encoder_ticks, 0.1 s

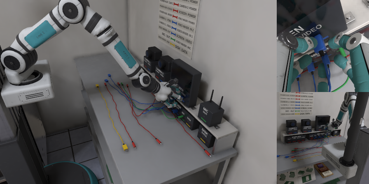R joints 27 47 98 -51 -25 -154, 752 -255 154, 80 -3 -60, -60 -10 -80, 39, tips 0 -28 147, 26 -9 147, 16 22 146, -16 22 147, -26 -9 146. Torso joints 790. Base. Camera 211 -987 755, 34 77 -53, 92 -40 0
2352,2588,3165,1470,1762,294,39,0,-28,147,26,-9,147,16,22,146,-16,22,147,-26,-9,146,790,0,0,2048

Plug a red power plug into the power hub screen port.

2359,2541,3206,1449,1762,311,58,0,-38,147,36,-12,147,22,30,147,-22,31,147,-36,-12,146,790,0,0,2048
